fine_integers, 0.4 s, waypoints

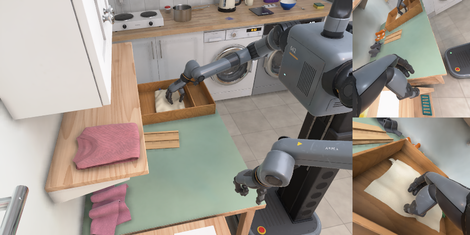R 532 -448 844, 2 0 -100, 100 1 2, 35, tips 16 21 123, 26 73 125, 6 73 125, -15 73 121. L 392 297 962, -9 19 -98, -43 88 21, 43, tips 17 -17 124, 26 -77 125, 6 -76 125, -13 -40 67. Base. Camera 681 720 1699, -9 -76 -64, -99 16 -5
53208,-44764,84385,21962,22242,225,3519,1626,2104,12329,2585,7252,12488,560,7294,12487,-1492,7307,12085,39245,29651,96227,6953,-29951,-3145,4283,1674,-1705,12370,2623,-7655,12497,560,-7621,12493,-1309,-4015,6676,0,0,0

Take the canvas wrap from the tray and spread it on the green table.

53145,-44784,84000,21941,22210,314,3518,1725,2006,12429,2555,7230,12483,560,7303,12483,-1459,7240,12079,39332,29609,96214,7105,-29924,-3062,4251,1680,-1675,12369,2599,-7704,12495,560,-7611,12496,-1320,-3998,6669,0,0,5
